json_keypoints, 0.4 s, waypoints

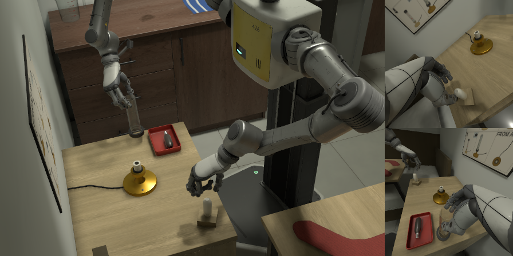R 522 -187 189, -32 34 -88, 73 68 0, 34, tips 14 25 134, 26 75 135, 7 75 135, -11 46 61. L 491 297 143, 0 0 -100, -95 32 0, 40, tips 14 -23 134, 25 -79 135, 7 -79 136, -11 -43 71. Base. Camera 984 1162 1228, -36 -68 -64, -86 50 -5
{"right": {"points": [561.0, -228.2, 294.3, 502.3, -205.6, 188.6, 542.0, -168.5, 188.4], "thumb": [14.3, 24.6, 133.8], "index": [26.2, 75.1, 135.4], "middle": [7.0, 75.2, 135.3], "ring": [-10.7, 46.1, 60.7]}, "left": {"points": [491.9, 297.4, 262.5, 462.7, 307.0, 142.6, 520.1, 287.7, 142.4], "thumb": [14.0, -22.7, 134.2], "index": [25.3, -79.3, 135.4], "middle": [7.1, -79.3, 135.7], "ring": [-10.8, -43.5, 71.2]}, "base": [0.0, 0.0, 0.000]}

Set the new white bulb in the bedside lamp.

{"right": {"points": [561.0, -228.1, 294.8, 507.6, -200.4, 189.1, 536.6, -173.3, 189.0], "thumb": [10.3, 46.6, 127.8], "index": [24.8, 64.5, 133.0], "middle": [7.3, 64.2, 131.3], "ring": [-10.7, 45.4, 61.1]}, "left": {"points": [491.4, 298.7, 215.3, 464.6, 307.1, 95.4, 517.3, 289.5, 95.3], "thumb": [14.6, -26.2, 134.2], "index": [25.3, -76.0, 135.4], "middle": [7.1, -74.9, 135.6], "ring": [-10.8, -43.2, 71.0]}}
